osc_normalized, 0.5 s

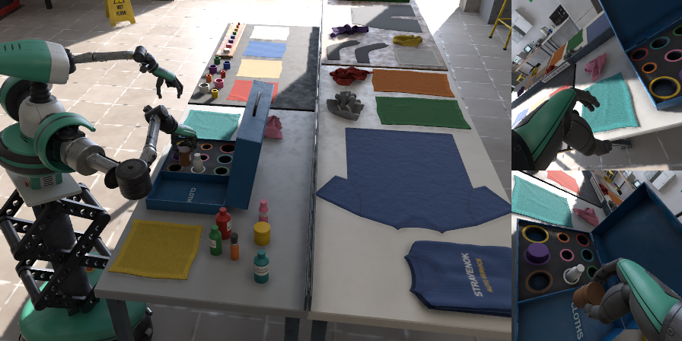R 452 -233 982, 0 -1 -100, 100 4 0, 38, tips 15 18 124, 24 71 125, 6 72 125, -10 42 56, -22 42 51. L 621 180 994, 1 -1 -100, -85 52 -1, 66, tips 15 -6 125, 23 -88 126, 6 -87 126, -10 -40 66, -22 -39 59. Base. Camera -284 -1634 2002, 50 64 -58, 79 -61 0

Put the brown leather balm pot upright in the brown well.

[0.034, 0.561, -0.094, -0.005, -0.041, 0.177, 0.50, 0.000, 0.000, 0.000, 0.000, 0.000, 0.000, 0.000, 0.000, 0.000, 0.000, 0.000, 0.000, 0.000, 0.000, 0.000, 0.000, 0.000, 0.000, 0.000, 0.000, 0.000, -0.39, 0.000, 0.000, 0.000, 0.000, 0.000, 0.000, 0.000, 0.000, 0.000, 0.000, 0.000, 0.000, 0.000, 0.000, 0.000, 0.000, 0.000, 0.000]
